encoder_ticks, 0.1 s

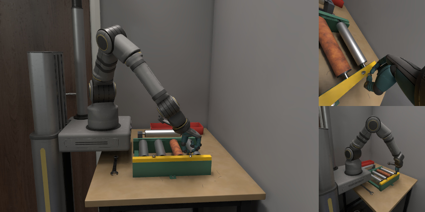R joints 75 32 33 117 42 25 -104, 408 -207 93, 0 0 -100, 95 32 0, 4, tips 15 27 91, 15 48 92, 6 38 53. Torso joints 579. Base. Camera 207 -1098 465, 9 97 -21, 100 -8 1
2905,2417,2429,3382,2522,2335,866,4,15,27,91,15,48,92,6,38,53,579,0,0,2048

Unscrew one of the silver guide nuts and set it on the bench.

2895,2456,2383,3301,2479,2387,882,0,16,33,87,17,41,88,6,38,53,579,0,0,2048
